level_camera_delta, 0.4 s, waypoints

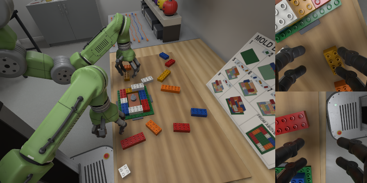R -145 487 276, 0 100 0, -99 0 -17, 51, tips 19 -33 147, 18 33 147, -18 33 147, -18 -33 147. L -92 478 610, 0 100 -1, -93 0 37, 50, tips 18 33 146, 18 -33 147, -18 -33 147, -18 33 147. Base. Camera 1356, -7 72 69, 100 9 0

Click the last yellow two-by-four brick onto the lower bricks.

R500500500500500500501t500500500i500500500m500500500 L481517536501450500499t500500500i500500500m500500500r500500500 B500500500
